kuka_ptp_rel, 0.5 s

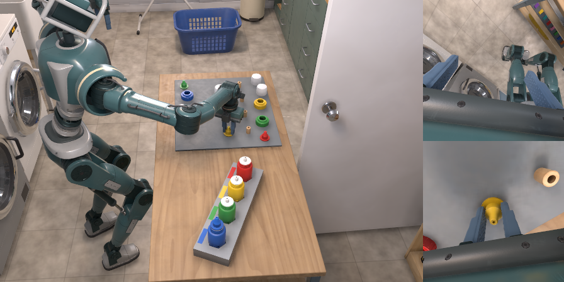R joints 80 56 -93 85 -95 79 -3, 501 -350 827, 0 -1 -100, 54 -84 1, 25. L joints 118 87 -84 126 -68 116 -136, 286 366 1077, 1 0 -100, 0 -100 0, 110. Torso joints 353. Base. Camera -303 -1442 2017, 40 61 -68, 84 -55 0

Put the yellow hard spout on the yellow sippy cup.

R: PTP_REL {A1 3.70, A2 5.86, A3 1.98, A4 3.88, A5 1.82, A6 5.06, A7 -2.43}
R: GRIP(21.3)
L: PTP_REL {A1 0.03, A2 0.01, A3 0.03, A4 0.05, A5 0.04, A6 0.02, A7 0.05}
